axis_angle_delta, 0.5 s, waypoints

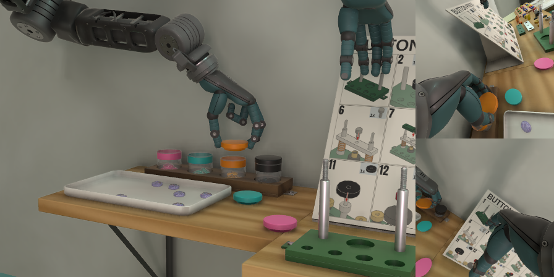R 443 -293 251, 0 0 -100, 95 30 0, 96, tips 15 -12 123, 21 106 124, 4 106 125, -13 107 122. L 454 -14 102, -1 0 -100, -75 66 1, 44, tips 15 -18 124, 25 -77 125, 6 -76 125, -10 -43 56. Camera -366 -847 312, 66 73 -17, 74 -67 0

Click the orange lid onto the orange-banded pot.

right position: 0.0 0.0 0.0; rotation: -0.55 0.25 0.79 0.1
left position: 3.9 3.7 -0.3; rotation: 0.08 -0.25 0.97 0.1; gripper: 2.9; thumb: 0.6 -4.2 -1.5; index: -0.3 2.2 -0.5; middle: 0.0 2.0 -0.6; ring: 0.0 0.0 0.0
